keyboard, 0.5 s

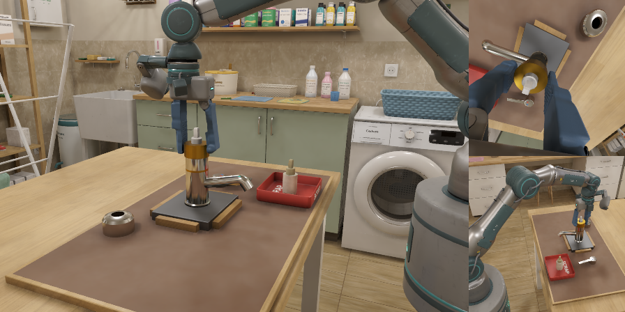R -101 197 786, 0 100 -1, -96 0 27, 52. Camera 354, 0 26 96, 100 -1 0

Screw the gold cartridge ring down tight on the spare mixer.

> d5 w9 e24 x10
